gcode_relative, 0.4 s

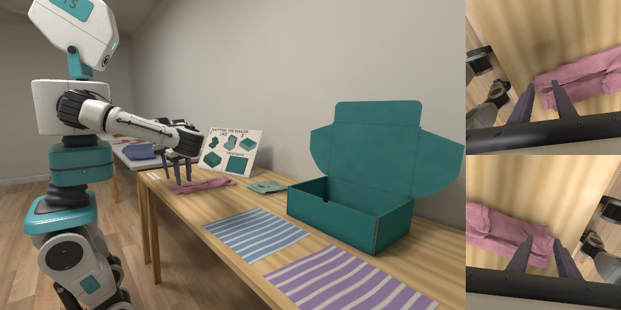R 423 -27 69, 10 15 -98, -98 -17 -13, 44. L 409 89 70, 11 -15 -98, 98 -13 13, 38. Base. Camera 50 -1043 405, 52 83 -20, 84 -54 0

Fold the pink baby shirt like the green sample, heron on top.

T1 G91 G1 X-9.7 Y0.6 Z-1.1 A0.4 B-0.5 C-0.4 S47.0
T2 G91 G1 X-1.2 Y-1.3 Z-2.0 A0.0 B0.0 C0.5 S37.9
